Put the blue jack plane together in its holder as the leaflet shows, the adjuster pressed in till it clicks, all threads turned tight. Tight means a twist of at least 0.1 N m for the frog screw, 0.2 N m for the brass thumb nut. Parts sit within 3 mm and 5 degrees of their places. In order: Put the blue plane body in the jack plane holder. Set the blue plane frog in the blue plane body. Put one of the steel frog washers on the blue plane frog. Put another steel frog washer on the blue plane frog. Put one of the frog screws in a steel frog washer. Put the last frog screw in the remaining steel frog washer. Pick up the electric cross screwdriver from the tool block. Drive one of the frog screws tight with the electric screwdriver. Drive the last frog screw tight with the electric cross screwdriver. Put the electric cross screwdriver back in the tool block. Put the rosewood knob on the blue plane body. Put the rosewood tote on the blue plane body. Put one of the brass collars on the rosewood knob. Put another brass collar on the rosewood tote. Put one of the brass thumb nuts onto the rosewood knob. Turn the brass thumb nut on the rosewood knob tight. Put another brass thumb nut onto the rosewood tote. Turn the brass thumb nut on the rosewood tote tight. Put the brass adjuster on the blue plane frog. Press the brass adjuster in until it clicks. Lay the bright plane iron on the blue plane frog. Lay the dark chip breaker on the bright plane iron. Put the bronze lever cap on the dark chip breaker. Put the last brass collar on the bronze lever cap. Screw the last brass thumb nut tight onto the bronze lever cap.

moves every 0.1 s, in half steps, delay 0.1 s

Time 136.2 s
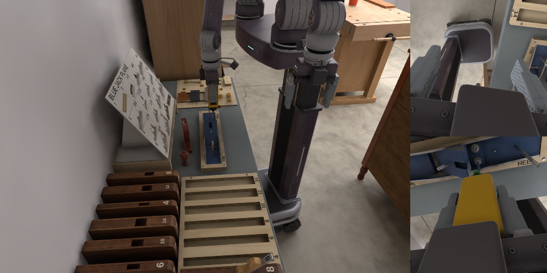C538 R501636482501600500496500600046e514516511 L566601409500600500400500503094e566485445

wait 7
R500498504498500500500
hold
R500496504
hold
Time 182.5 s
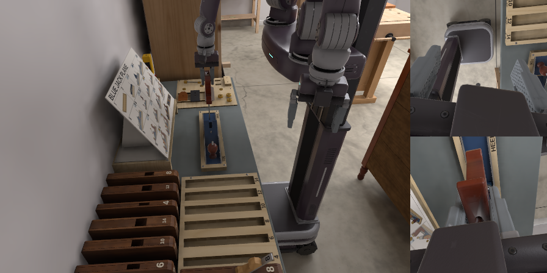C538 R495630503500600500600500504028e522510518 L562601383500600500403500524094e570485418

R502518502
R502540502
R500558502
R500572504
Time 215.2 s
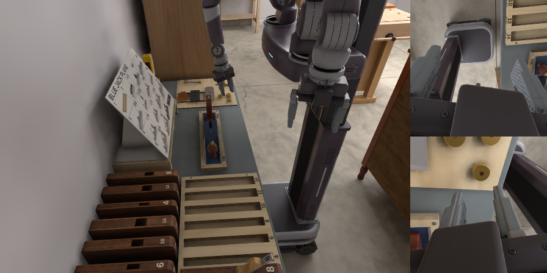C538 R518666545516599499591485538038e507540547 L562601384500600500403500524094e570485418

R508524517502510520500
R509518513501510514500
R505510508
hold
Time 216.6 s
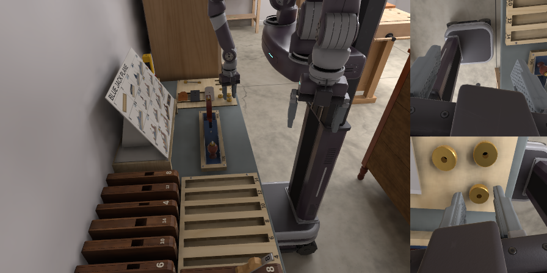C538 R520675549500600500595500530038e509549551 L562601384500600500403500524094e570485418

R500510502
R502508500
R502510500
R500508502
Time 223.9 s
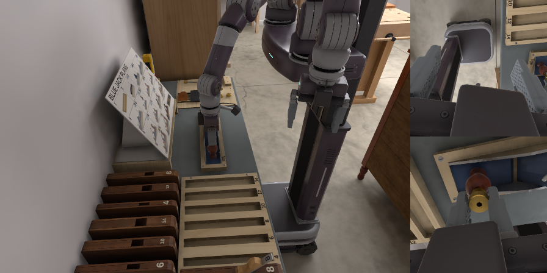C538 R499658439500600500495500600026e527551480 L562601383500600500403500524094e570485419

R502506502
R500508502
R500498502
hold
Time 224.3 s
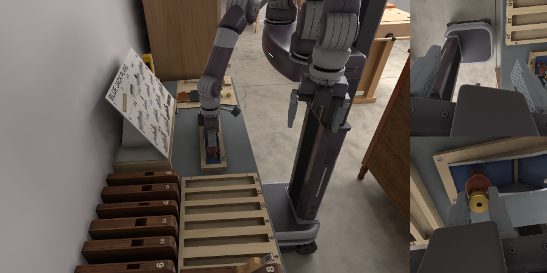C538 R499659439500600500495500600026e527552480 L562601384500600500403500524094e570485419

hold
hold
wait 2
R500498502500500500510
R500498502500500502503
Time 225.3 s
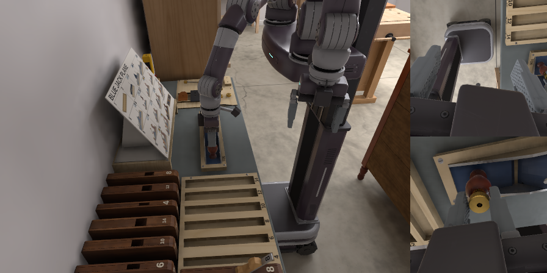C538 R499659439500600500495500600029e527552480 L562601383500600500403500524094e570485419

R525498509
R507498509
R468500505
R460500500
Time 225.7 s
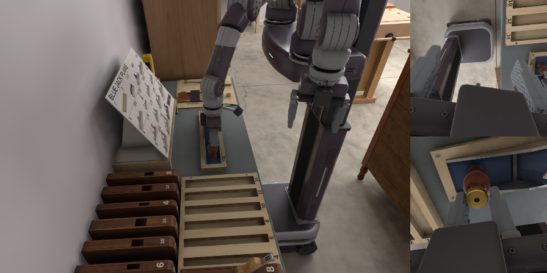C538 R500659440499600500495500600030e527550480 L562601383500600500403500524094e570485419

R477500494
R511498493
R546498497
R549498505
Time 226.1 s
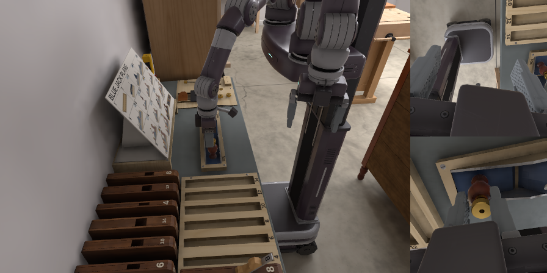C538 R500659439500600500495500600029e527552480 L561601384500600500403500524094e570485419

R527498511
R489498511
R454498507
R454498501
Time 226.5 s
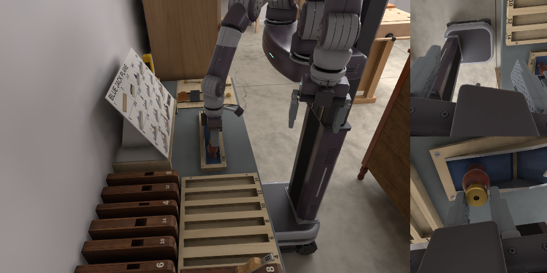C538 R499659440499600500495500600029e526552481 L562601383499600500403499524094e570485419

R475498495
R513498493
R550498497
R549498505
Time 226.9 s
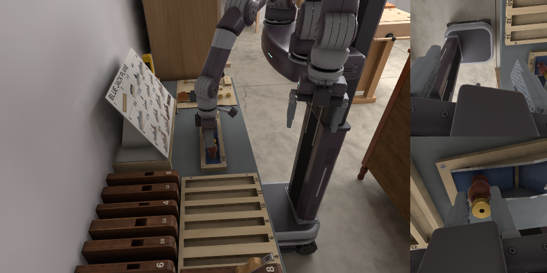C538 R498659439500600500495500600030e526554480 L561601384500600500403500524094e570485419

R525498511
R489498511
R454498507
R452500501
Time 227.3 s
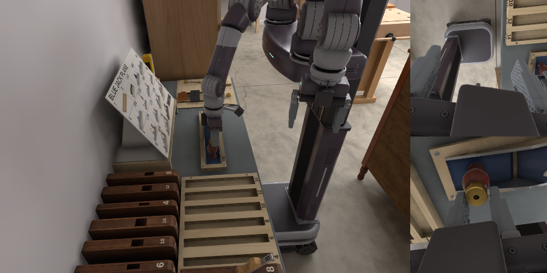C538 R500659440499600500495500600030e528550480 L562601383499600500403499524094e570485419

R477500494
R513498493
R548498497
R549498505
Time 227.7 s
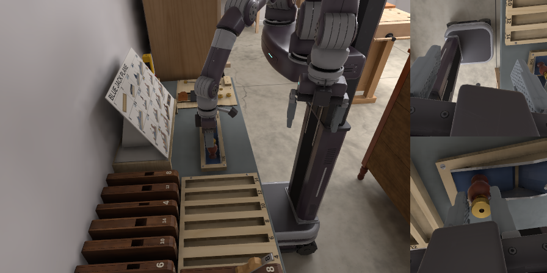C538 R500659439500600500495500600029e527552480 L561601384500600500403500524094e570485419

R525498511
R489498511
R454498507
R454498501
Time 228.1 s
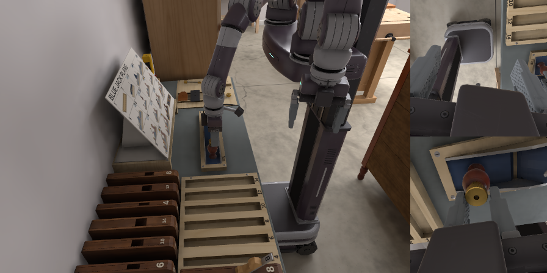C538 R499659440499600500495500600029e526552481 L562601383499600500403499524094e570485419

R477500494
R513500493
R548498497
R549496505
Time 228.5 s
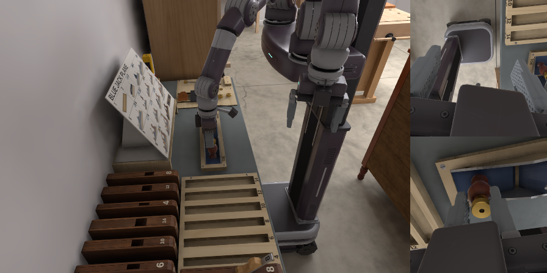C538 R498660439500600500495500600030e526554480 L561601384500600500403500524094e570485419

R525496511
R489498511
R454498507
R454500501
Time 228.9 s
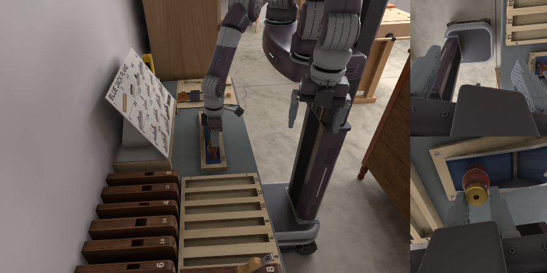C538 R499659440499600500495500600029e526552481 L562601383499600500403499524094e570485419

R477500494
R513498493
R548498497
R549496505
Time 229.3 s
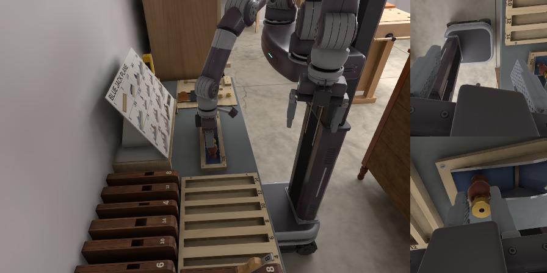C538 R500660439500600500495500600029e527552480 L562601384500600500403500524094e570485419

R525496511
R487498511
R452500507
R454500501
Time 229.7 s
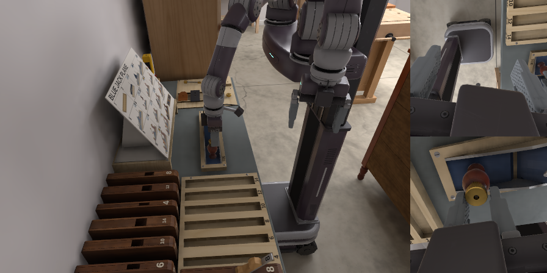C538 R498659440499600500495500600029e526552481 L562601383499600500403499524094e570485419

R477500494
R495498492
hold
hold
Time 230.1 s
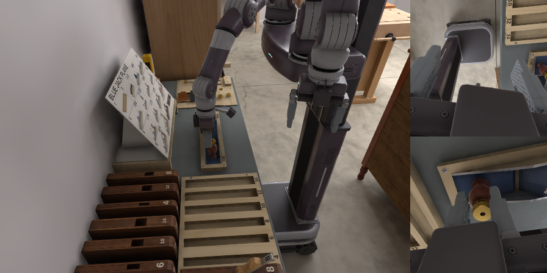C538 R495660439500600500495500600029e525555481 L562601384500600500403500524094e570485419

hold
R508498499
R532498501
R553498503
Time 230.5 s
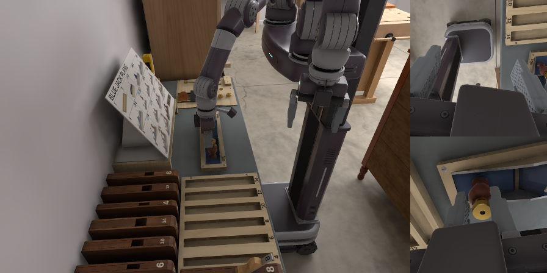C538 R498660439500600500495500600030e526553480 L562601384500600500403500524094e570485419

R541498508
R513498513
R475498511
R450498503
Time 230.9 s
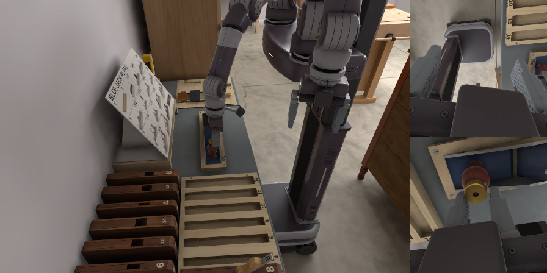C538 R502660440499600500495500600030e528550480 L562601383500600500403499524094e570485419

R462498498
R489500493
R528500495
R552496501
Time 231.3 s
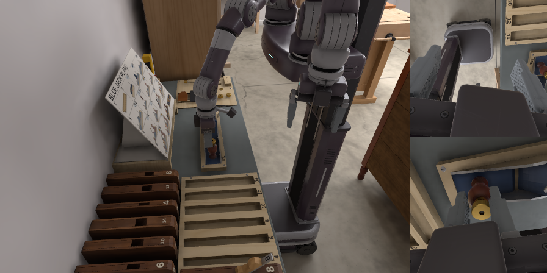C538 R496660439500600500495500600029e525555481 L562601384500600500403500524094e570485419

R541496508
R513498513
R473498511
R448498503
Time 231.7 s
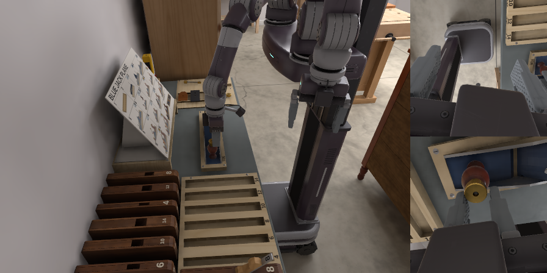C538 R502660440499600500495500600030e528550480 L562601383500600500403499524094e570485419

R462500498
R491500493
R530498495
R552496501
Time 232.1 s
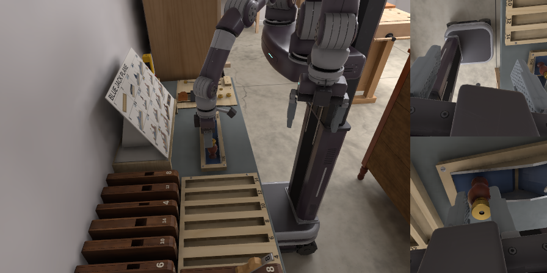C538 R496660439500600500495500600029e525555481 L561601384500600500403500524094e570485419

R541498508
R511498513
R473498511
R448498503
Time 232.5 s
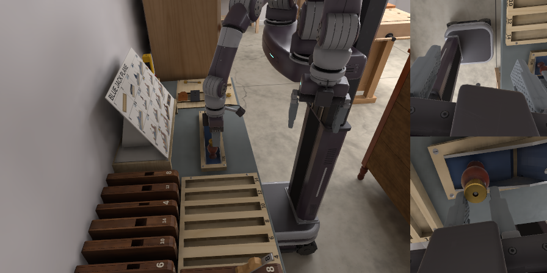C538 R502660440499600500495500600030e528550480 L562601383500600500403499524094e570485419

R460500498
R491500493
R530498495
R554496498
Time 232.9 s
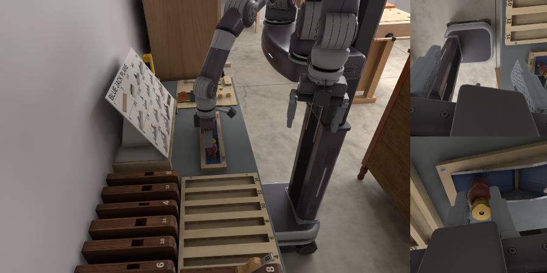C538 R496660439500600500495500600029e525555481 L561601384500600500403500524094e570485419

R541498508
R511498513
R473498511
R448498503
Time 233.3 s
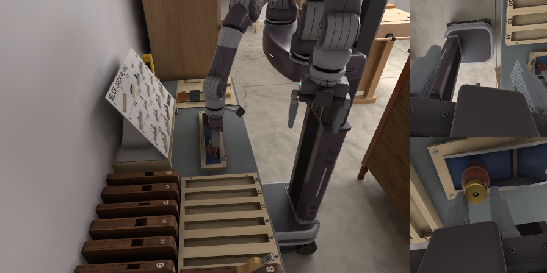C538 R502660440499600500495500600030e528551480 L562601383500600500403499524094e570485419

R462500498
R491500493
R530498495
R554496498
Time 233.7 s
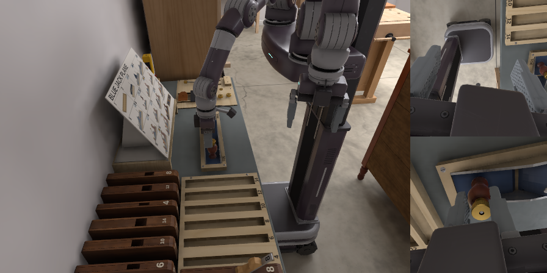C538 R496660439500600500495500600029e525555481 L561601384500600500403500524094e570485419

R541496508
R511498513
R473500511
R450500503
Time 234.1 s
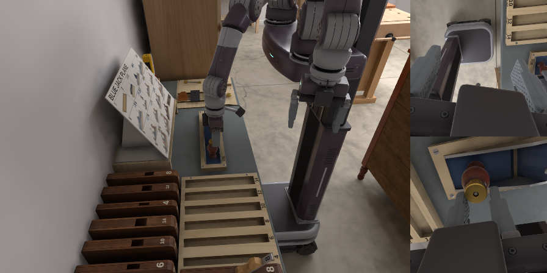C538 R502660440499600500495500600030e528551480 L562601383500600500403499524094e570485419

R462500498
R491498493
R530498495
R552498501
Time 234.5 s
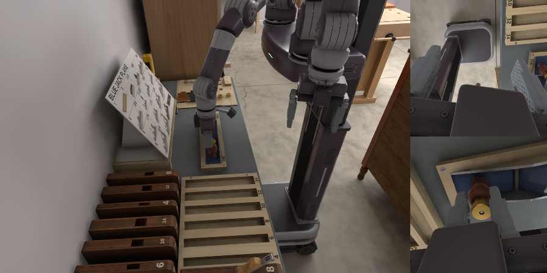C538 R496660439500600500495500600029e525555481 L561601384500600500403500524094e570485419

R541498508
R513498513
R475498511
R448498503
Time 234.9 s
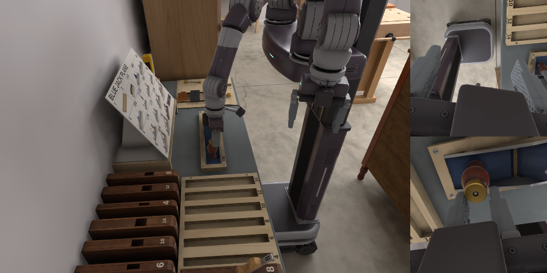C538 R502660440499600500495500600029e528551480 L562601383500600500403499524094e570485419

R462500498
R485500493
R499498492
hold
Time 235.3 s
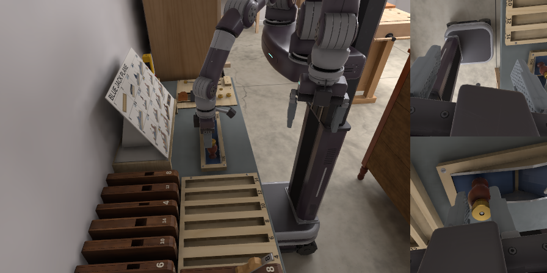C538 R495660439500600500495500600029e525555481 L562601384500600500403500524094e570485419

hold
hold
R532498501
R557498502
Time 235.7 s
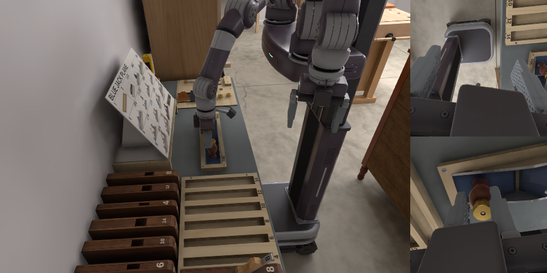C538 R496660439499600500495499600030e525556481 L562601384500600500403500524094e570485419

R543496508
R515498512
R475498511
R450498505
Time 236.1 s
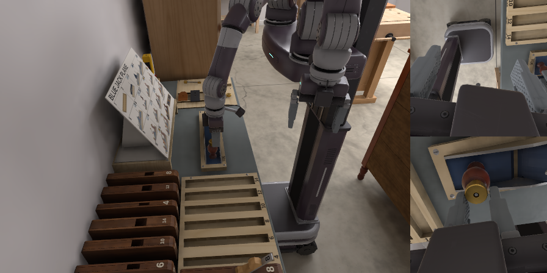C538 R501660440499600500495500600029e527552480 L563601383499600500403499524094e570485419

R462500498
R489500491
R527500493
R552498501
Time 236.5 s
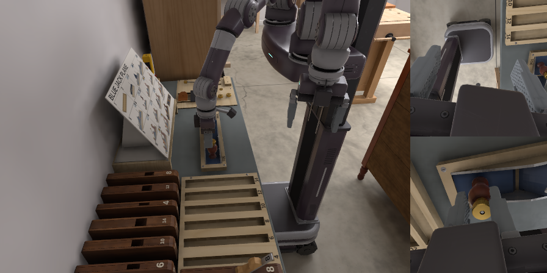C538 R496660439500600500495500600030e525555481 L562601384500600500403500524094e570485419

R543496508
R515498512
R475498511
R450498505
